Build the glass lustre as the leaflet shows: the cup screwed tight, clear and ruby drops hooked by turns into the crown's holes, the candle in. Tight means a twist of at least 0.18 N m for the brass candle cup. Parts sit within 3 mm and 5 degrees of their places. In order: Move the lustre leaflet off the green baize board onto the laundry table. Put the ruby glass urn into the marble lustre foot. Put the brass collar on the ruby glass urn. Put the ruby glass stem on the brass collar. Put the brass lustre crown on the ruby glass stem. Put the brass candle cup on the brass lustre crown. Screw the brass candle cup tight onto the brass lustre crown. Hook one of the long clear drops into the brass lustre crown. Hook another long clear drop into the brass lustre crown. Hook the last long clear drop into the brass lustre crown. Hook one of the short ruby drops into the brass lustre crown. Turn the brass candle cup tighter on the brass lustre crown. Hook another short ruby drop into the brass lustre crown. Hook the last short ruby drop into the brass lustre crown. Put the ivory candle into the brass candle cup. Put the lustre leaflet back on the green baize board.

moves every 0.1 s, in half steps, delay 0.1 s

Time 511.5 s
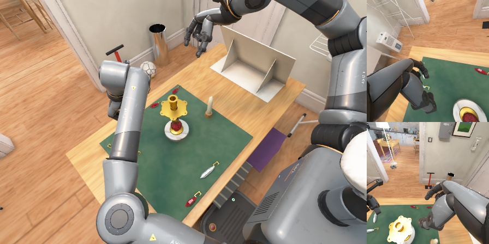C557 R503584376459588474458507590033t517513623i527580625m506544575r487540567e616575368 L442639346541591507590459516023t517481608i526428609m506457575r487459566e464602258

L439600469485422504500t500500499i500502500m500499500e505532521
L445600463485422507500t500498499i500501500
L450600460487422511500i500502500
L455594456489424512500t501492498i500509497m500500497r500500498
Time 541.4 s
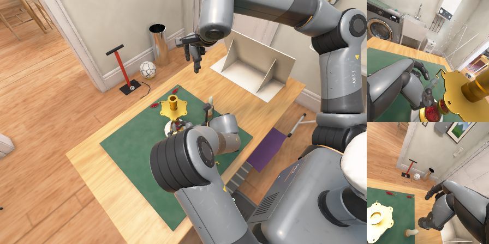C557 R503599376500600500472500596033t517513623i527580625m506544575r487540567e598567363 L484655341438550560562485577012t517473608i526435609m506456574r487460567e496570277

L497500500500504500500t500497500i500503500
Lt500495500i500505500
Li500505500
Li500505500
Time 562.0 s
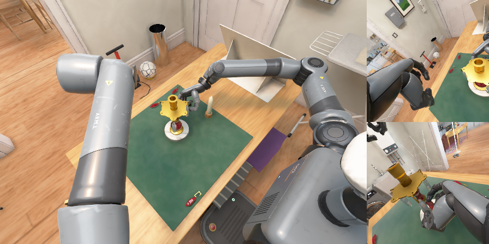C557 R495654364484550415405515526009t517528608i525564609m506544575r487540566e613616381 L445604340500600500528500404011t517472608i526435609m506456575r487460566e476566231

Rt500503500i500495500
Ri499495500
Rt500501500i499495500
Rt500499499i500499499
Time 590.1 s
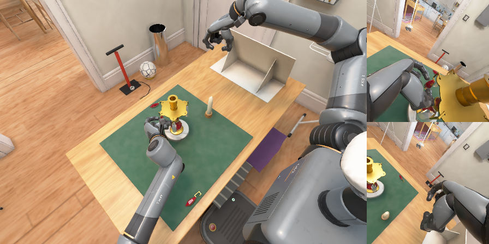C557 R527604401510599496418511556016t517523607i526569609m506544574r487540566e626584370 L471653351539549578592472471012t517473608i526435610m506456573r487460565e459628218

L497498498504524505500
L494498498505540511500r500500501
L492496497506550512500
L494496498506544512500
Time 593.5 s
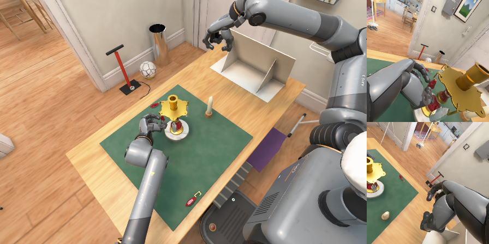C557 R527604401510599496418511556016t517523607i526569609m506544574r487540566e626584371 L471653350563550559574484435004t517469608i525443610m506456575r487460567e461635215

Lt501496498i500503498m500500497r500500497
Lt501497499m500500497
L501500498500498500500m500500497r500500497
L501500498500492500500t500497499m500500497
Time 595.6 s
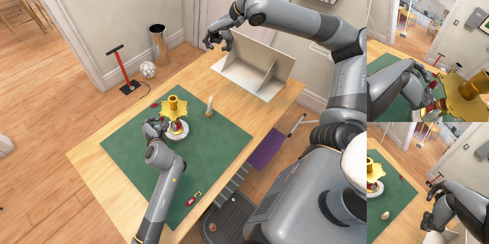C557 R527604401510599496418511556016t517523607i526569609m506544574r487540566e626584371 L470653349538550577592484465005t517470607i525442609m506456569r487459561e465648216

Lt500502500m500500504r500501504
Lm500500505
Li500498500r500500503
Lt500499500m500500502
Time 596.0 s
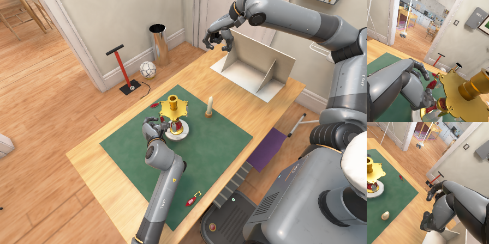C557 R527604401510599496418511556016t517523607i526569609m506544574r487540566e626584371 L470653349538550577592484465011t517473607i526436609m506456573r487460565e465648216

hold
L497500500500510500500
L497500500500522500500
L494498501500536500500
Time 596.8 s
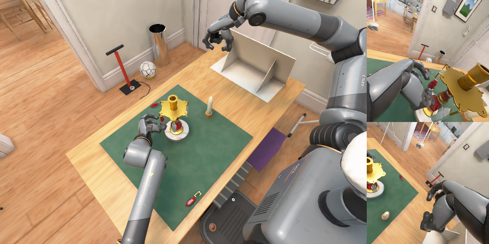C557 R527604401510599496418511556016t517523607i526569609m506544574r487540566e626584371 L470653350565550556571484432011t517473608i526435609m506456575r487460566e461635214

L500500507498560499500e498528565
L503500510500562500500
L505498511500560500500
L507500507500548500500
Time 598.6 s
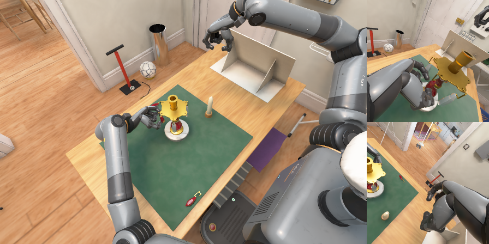C557 R527604401510599496418511556016t517523607i526569609m506544574r487540566e626584370 L471653351587550497506483402010t517472608i526435609m506456575r487460566e462639245

Lt500497500i500505500
Li499505500
Lt500503500i500501500
Lt501500499i500502499m500500499r500500499
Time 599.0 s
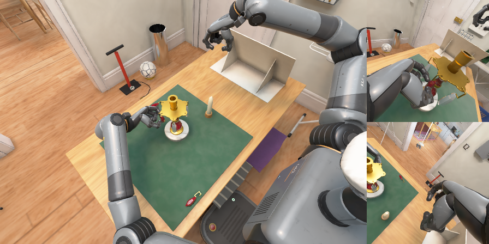C557 R527604401510599496418511556016t517523607i526569609m506544574r487540566e626584371 L471653351587550495504483402004t517468608i525441609m506456575r487460566e462638246

Lm500500497r500500497
Lt500497499i500503499
Lm500500497r500500497
L501500498500498500500m500500497r500499498
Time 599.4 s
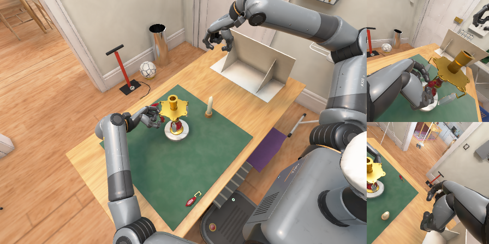C557 R527604401510599496418511556016t517523607i526569609m506544574r487540566e626584370 L471653351586550495504483402004t518469607i525442609m506456572r487460564e462638246

L500500497500488500500
L498500496499476502500
L499498492500464503500r500500499
L500498490502456501500
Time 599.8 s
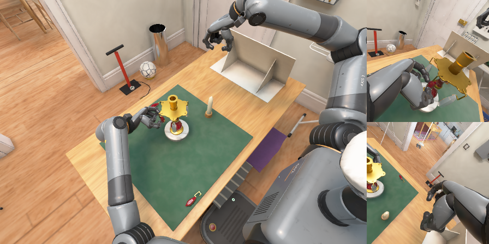C557 R527604401510599496418511556016t517523607i526569609m506544574r487540566e626584370 L471653351586550503514483402004t517469608i525443609m506456569r487459562e461639241

L501500491500452500500e494490419
L503500492500452500500e496480426
L505498493503460500500e499480443
L505498493503472500500
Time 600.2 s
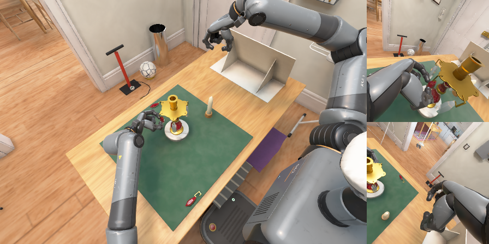C557 R527604401510599496417511555016t517523607i526569609m506544574r487540566e626584371 L471653350579552532546483413004t517469608i525443609m506456569r487459561e460637224

L502500497500484500500
hold
hold
hold
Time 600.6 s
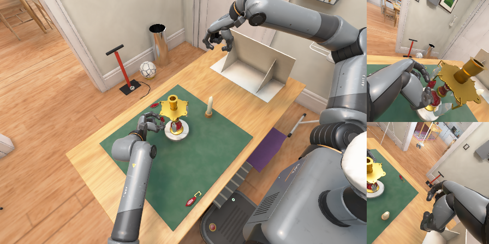C557 R527604401510599496418511555016t517523607i526569609m506544574r487540566e626584371 L471653350574551543558483420004t517469608i525443609m506456569r487459561e460635219

hold
L499500502500510500500
L498500503500518500500
L498500506500520500500
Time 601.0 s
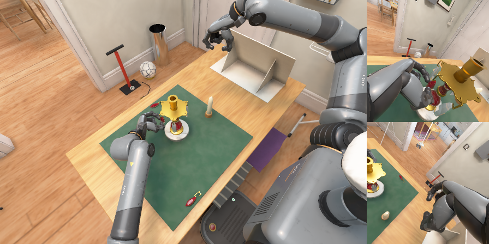C557 R527604401510599496418511556016t517523607i526569609m506544574r487540566e626584371 L471653350576551540554483417004t517469608i525443609m506456569r487459561e460636220

L499500504500520500500t501498499i500502499
L500498503500514500500t500499500i500501500
L500498500t500501500i500499500
Lt500502500i500498500
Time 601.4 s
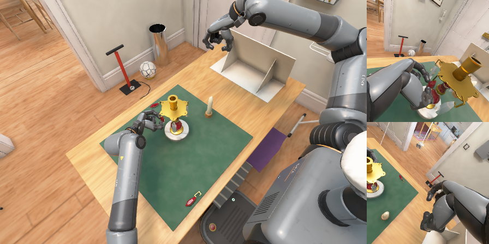C557 R527604401510599496418511556016t517523607i526569609m506544574r487540566e626584371 L471653350580551530544483412004t517469608i525443609m506456569r487459561e460637225

Lt500503500i500497500
Lt500505500i501494500m500500501r500500501
Lt500502500i500494500m500500503r500501503
Lm500500504r500501504
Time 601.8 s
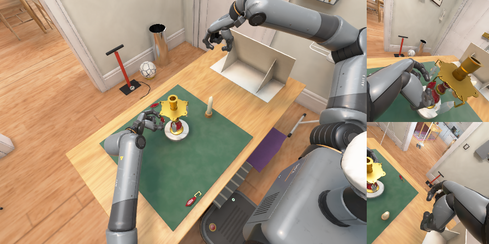C557 R527604401510599496418511556016t517523607i526569609m506544574r487540566e626584371 L471653350580551530544483412010t517473608i525438609m506456570r487459562e460637225

Lm500500504r500501504
hold
hold
Lm500500501
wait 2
L489492495
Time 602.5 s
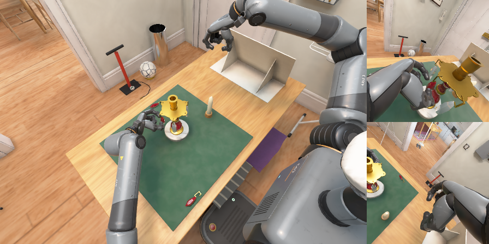C557 R527604401510599496418511556016t517523607i526569609m506544574r487540566e626584371 L471653350580551530544483412011t517473608i526435609m506456575r487460566e460637225

L480486490
L475484490
L475484490
L485488494
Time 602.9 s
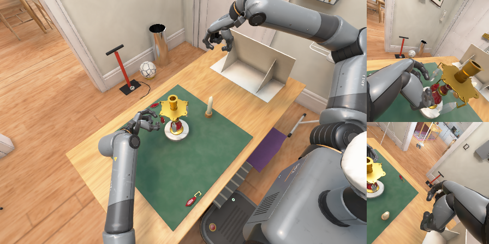C557 R527604401510599496418511556016t517523607i526569609m506544574r487540566e626584371 L467650349580551531544484412011t517473608i526435609m506456575r487460566e460636225

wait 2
L500500500
hold
Lt500502504i500496506m500500504
Lt500513512i501483514m500498520
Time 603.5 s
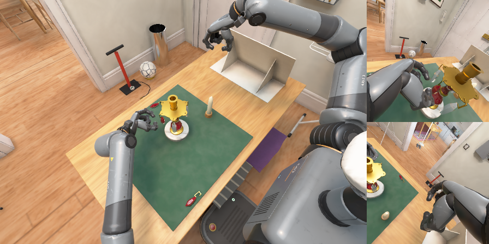C557 R527604401510599496418511556016t517523607i526569609m506544574r487540566e626584371 L465649348580551530544483412011t517473608i526435609m506456575r487460566e460636224

Lt500525515i503469514m500477541
Lt501531511i503469508m500445543
Lt500527503i502478500m500447527
Lm500461507
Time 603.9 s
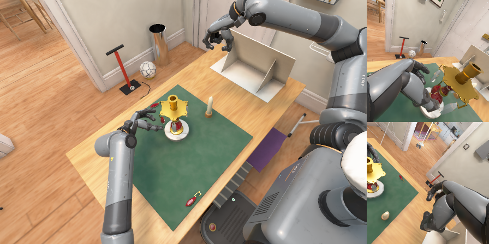C557 R527604401510599496418511556016t517523607i526569609m506544574r487540566e626584371 L465649348580551530544483412076t517502624i528400625m506420623r487460566e460636224

Lm500482499
Lm500492499
Li500499500
hold
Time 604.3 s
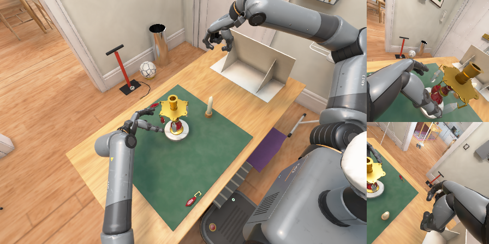C557 R527604401510599496418511556016t517523607i526569609m506544574r487540566e626584371 L465649348580551530544483412096t517512622i529394623m506393625r487460566e460636224

hold
hold
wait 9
L500496500t500498501i500501500m500501500
L497482500497496508500t500487502i499506501m500506500
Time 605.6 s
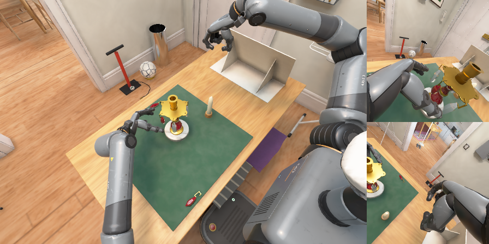C557 R527604401510599496418511556016t517523607i526569609m506544574r487540566e626584371 L465649348580551530544483412096t516512622i529394623m506393625r487460566e460636224

L494460501492490519500t500482502i499511501m500512500
L496426499484482533500i499514501m500512500
L500400500476478544500t500490500i499513500m500512500
L513378502468474556500t500496500i499512500m500512500
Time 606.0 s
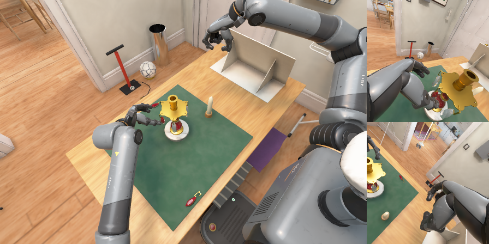C557 R527604401510599496418511556016t517523607i526569609m506544574r487540566e626584371 L464638348567567532555485418072t517495624i528408625m506406624r487460566e458628224

L528370505461470561500t500496500i500501500m500501500
L552374513457468563500t500493499i500500501m500501500r500499499
L575400522457470560500t500499500i500502500m500503500r500500501e536384619
L586452534461476548500t500499500i500503500r500500501
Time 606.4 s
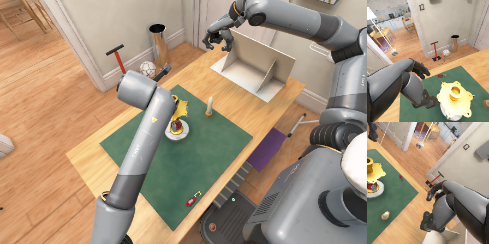C557 R527604401510599496418511556016t517523607i526569609m506544574r487540566e626584371 L470613349524595519576494436060t517488624i527413625m506411625r487460566e459605237

L580508543468484534500i500502499m500505500
L557534538479492519500t500499500i500499500m500501500
L530534524490498507500t500496500i500501500m500501500r500500498
L512520511496500502500t501500500m500501500r500499500
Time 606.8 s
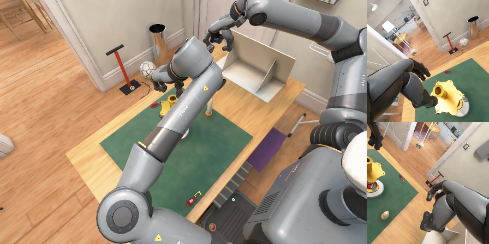C557 R528604401510599496418511556016t517523607i526569609m506544574r487540566e626584370 L483614357501600501584500445057t517489624i527415625m506416625r487460567e468592260

Lt500498500i500503500m500503500r500500498
L501500498t500500499i500501500m500501500r500500501
Lt500501500i500501500
hold
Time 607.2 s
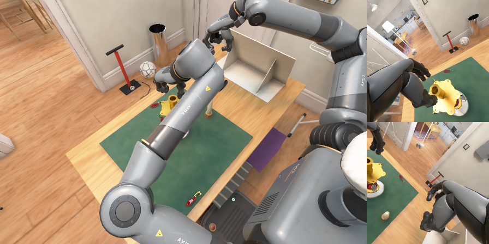C557 R527604401510599496417511555016t517523607i526569609m506544574r487540566e626584371 L484615357500600500584500445053t517487623i527417625m506418625r487460566e469593262

L500500500
hold
hold
L500514500
L497530500499502502500
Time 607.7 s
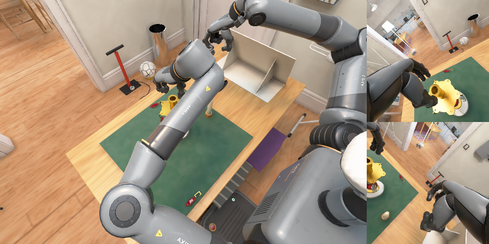C557 R527604401510599496418511555016t517523607i526569609m506544574r487540566e626584371 L484616357500600500583500445055t517488624i527418625m506418625r487460567e469593262

L497536500
L498536499
L500532497
L501528498
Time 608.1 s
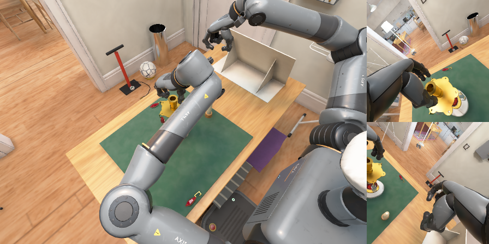C557 R527604401510599496418511556016t517523607i526569609m506544574r487540566e626584370 L483623357500600500583500444055t517488624i527418625m506418625r487460567e467596261

L502516501
L500506500
hold
Lt500498500i500503500m500503500
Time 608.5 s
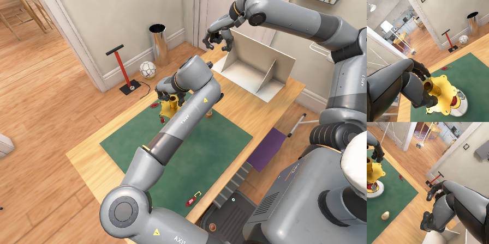C557 R527604401510599496418511556016t517523607i526569609m506544574r487540566e626584371 L484626357500600500583500444055t517488624i527418625m506418625r487460567e467598261

Lt500495500i500505500m500505500
Lm500505500
Lt500496500i500505500m500505500
Lt500496500i500505500m500505500
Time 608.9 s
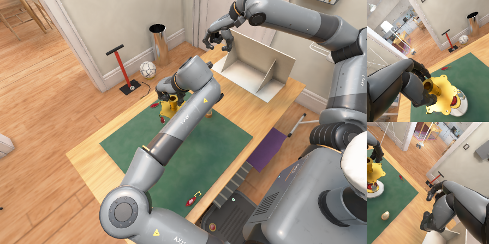C557 R527604401510599496418511556016t517523607i526569609m506544574r487540566e626584371 L484626357500600500583500444046t517484624i526422625m506423625r487460567e467598261

Lt500496500i499505500m500505500
Lt500496500i499506500m500505500
Lt500496500i499506500m500505500
Lt500496500i499506500m500505500
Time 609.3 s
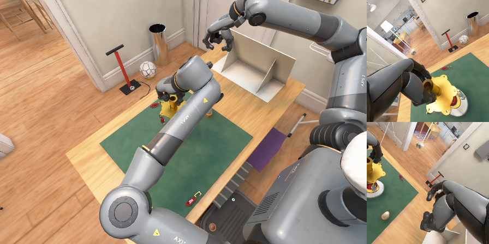C557 R527604401510599496418511556016t517523607i526569609m506544574r487540566e626584370 L484626357500600500583500444035t517480624i526429625m506429625r487460567e467598261

Lt500495500i499506500m500505500
Lt500500499i499506500m500505500
Lt500501500i499506500m500505500
Li500501500m500505500
